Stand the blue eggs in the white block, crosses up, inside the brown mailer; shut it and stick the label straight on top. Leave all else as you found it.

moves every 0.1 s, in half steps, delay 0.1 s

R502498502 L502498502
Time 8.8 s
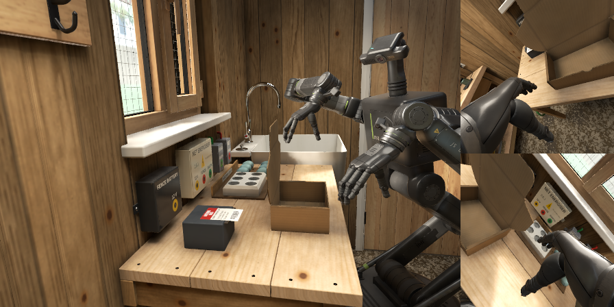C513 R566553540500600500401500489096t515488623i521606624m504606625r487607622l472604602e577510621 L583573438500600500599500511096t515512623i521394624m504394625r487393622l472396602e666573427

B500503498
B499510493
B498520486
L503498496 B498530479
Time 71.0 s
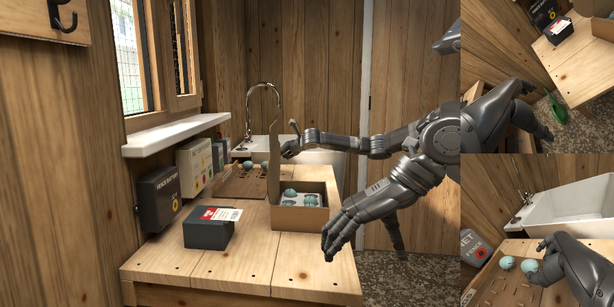C513 R548584608420557520524500597031t515515624i515579625m507543574r490540566l478539560e657573579 L555573372500600500597500476096t515512623i521394624m504394625r487393622l472396602e629573332

R487524506500500498500
R472550509
R472552507
R481536505
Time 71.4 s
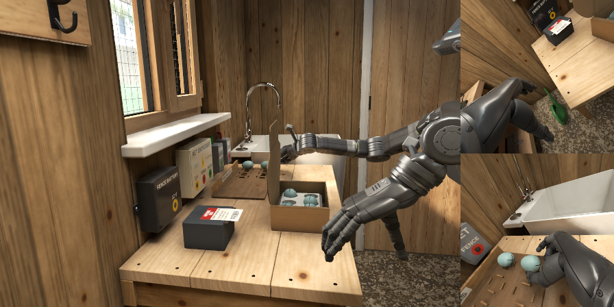C513 R544591609421558520524500597031t515515624i515579625m507543574r490540566l478539560e654575577 L555573372500600500597500476096t515512623i521394624m504394625r487393622l472396602e629573332

R491518502
hold
hold
hold
Rt500503500i500497500
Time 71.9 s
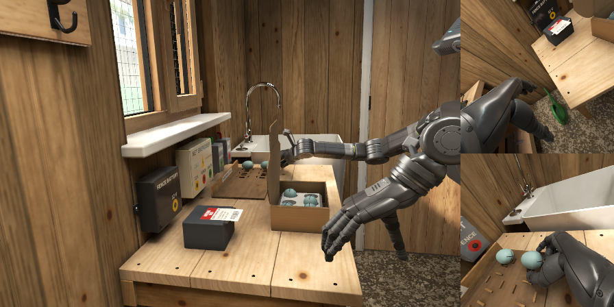C513 R542594609421558520524500597031t515515624i515579625m507543574r490540566l478539560e652577575 L555573372500600500597500476096t515512623i521394624m504394625r487393622l472396602e629573332

Rt500505500i500495500
Ri500495500
Rt500504500i500495500
Rt500504500i500495500
R502498500t500499500i500499500
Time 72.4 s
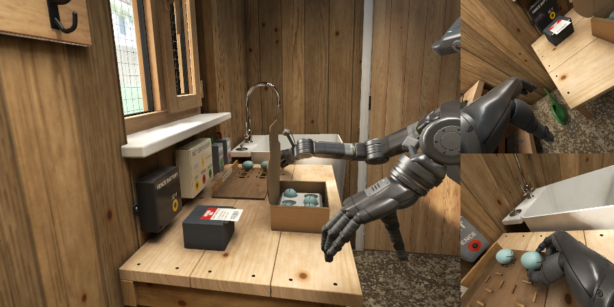C513 R542594609421558520524500597024t515519624i515574625m507543574r490540566l478539560e652577575 L555573372500600500597500476096t515512623i521394624m504394625r487393622l472396602e629573332

Rt500503499i501495499m500500499r500500499l501500499
Rt500507499i501493499m500500497r500500497l501500497
R504494499
R516472493500498498500t501508499i501493499m500500497r500500497l501500497
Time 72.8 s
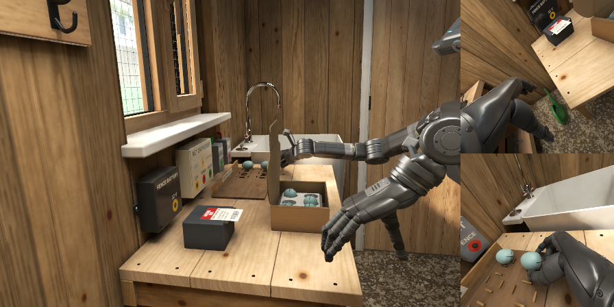C513 R542595609421558520524500597023t515520624i515572625m507543573r490540565l479539559e652577575 L555573372500600500597500476096t515512623i521394624m504394625r487393622l472396602e629573332

R528448479503494492500i501492499m500500497r500500497l501500497e520476522
R529444440510478477500m500500497e522468524
R522454400517462462500m500500497r500500497l500501498e511468520
R516466377521452453500e496472511
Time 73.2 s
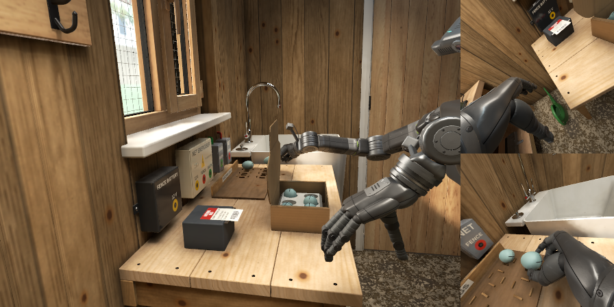C513 R547587603424563517517495598022t515520624i515572626m507543569r491540561l480539555e656573579 L555573372500600500597500476096t515512623i521394624m504394625r487393622l472396602e629573332

R512472368523446451500m500500497r499501498l500501499e483474505
R512472368527444454500e474476499
R512474366528444456500m500501498l500501499e464476496
R512472366528444458500
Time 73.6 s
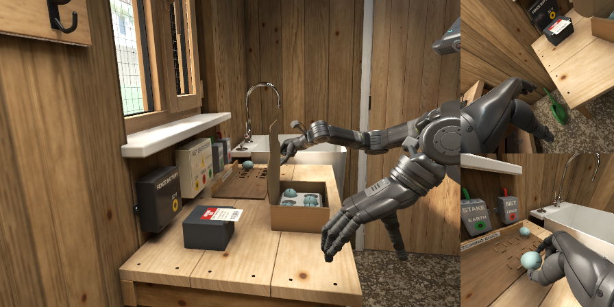C513 R551581576446584506476478595022t515520624i515572626m507543566r490541559l479540553e653568580 L555573372500600500597500476096t515512623i521394624m504394625r487393622l472396602e629573332

R512470366527444462500r500501499l500501499
R514468366529444465500
R516468369528446469500e434472470
R514466366530446471500e428466462
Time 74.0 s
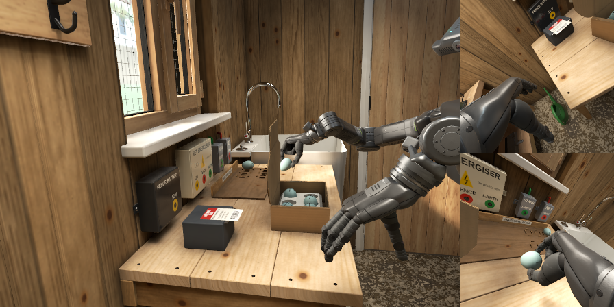C513 R554576548469595508435473571023t515520624i515572626m507544565r490541558l478541552e642563576 L555573372500600500597500476096t515512623i521394624m504394625r487393622l472396602e629573332

R510468368529446473500e423466451
R498470365533442476500e421464441
R488474368535438476500e421458433
R473480369539432477500e426456426
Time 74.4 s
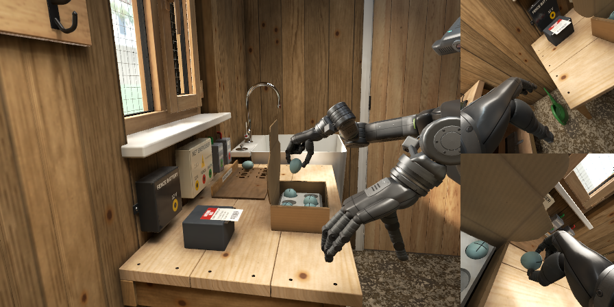C513 R556570520482596521408476532023t515520624i515572626m507544565r490542558l478541552e626556566 L555573372500600500597500476096t515512623i521394624m504394625r487393622l472396602e629573332

R461488371542426479500e432456418
R451494377546424484500e442458418
R449506387543428488500e453468422
R460534418532446494500e472494444
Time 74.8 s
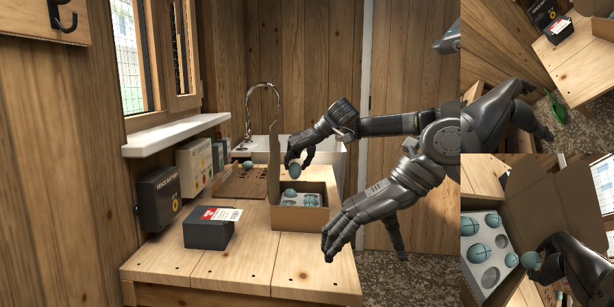C513 R549567492481589542404491475023t515520624i515572626m507544565r490542558l478541552e611546549 L555573372500600500597500476096t515512623i521394624m504394625r487393622l472396602e629573332

R478560453518468499500e489520470
R491552484506486501500
R498524498
R502506502
